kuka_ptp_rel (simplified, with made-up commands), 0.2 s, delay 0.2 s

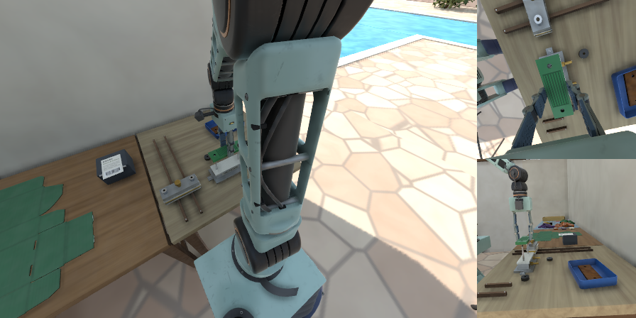R joints 9 7 -8 121 2 53 -108, 388 -106 155, 0 1 -100, 100 -1 0, 49. Torso joints 293. Camera -15 94 625, 54 -34 -77, -54 -84 0

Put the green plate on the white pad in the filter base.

PTP_REL {A1 0.01, A2 0.34, A3 0.04, A4 0.52, A5 0.08, A6 -0.86, A7 -0.03}
GRIP(43.3)
